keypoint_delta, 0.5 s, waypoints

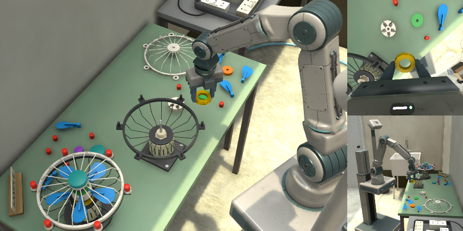R 94 1051 950, 0 100 1, 95 0 32, 55. Base. Camera 1199, 0 77 64, 100 0 0

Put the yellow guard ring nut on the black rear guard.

R436443442514501482484501517
